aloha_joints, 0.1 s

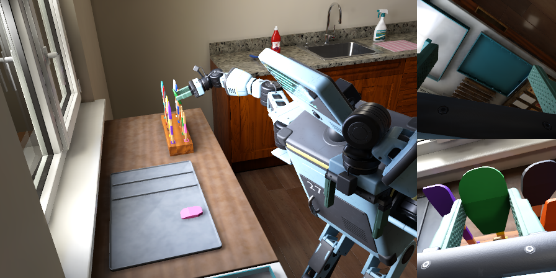R joints 109 126 -84 57 -22 52 -73, 159 -905 261, 89 -33 -30, -35 -94 1, 51. L joints 156 49 -82 108 -50 115 -110, 353 239 385, 0 0 -100, 0 100 0, 110. Torso joints 415. Base. Camera 908 603 903, -45 -76 -47, -84 54 -6
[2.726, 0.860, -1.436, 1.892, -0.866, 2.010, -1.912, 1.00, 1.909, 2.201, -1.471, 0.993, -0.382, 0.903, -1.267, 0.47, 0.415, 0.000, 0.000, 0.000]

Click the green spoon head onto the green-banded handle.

[2.727, 0.860, -1.436, 1.893, -0.865, 2.010, -1.911, 1.00, 1.971, 2.211, -1.492, 1.002, -0.365, 0.897, -1.296, 0.35, 0.415, 0.000, 0.000, 0.000]
